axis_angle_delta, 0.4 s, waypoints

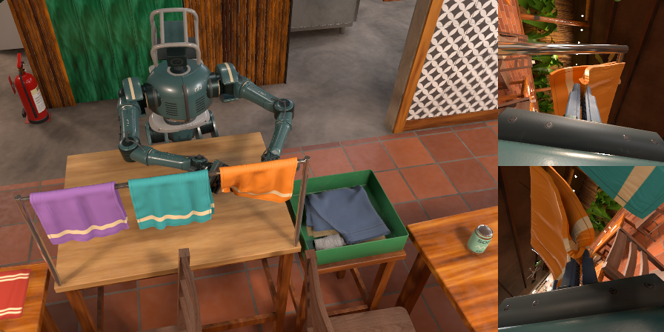R 736 36 1082, 90 35 25, 42 -62 -66, 6. L 757 210 1085, 89 -15 43, -45 -11 89, 5. Base. Camera 1802 -261 2242, -68 23 -69, 30 95 1

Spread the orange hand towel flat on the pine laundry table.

right position: -0.2 0.1 0.0; rotation: 0.97 -0.23 -0.03 0.9; gripper: 0.6
left rotation: 0.73 -0.54 -0.42 1.0; gripper: 0.0
base: 0.0 0.0 0.0
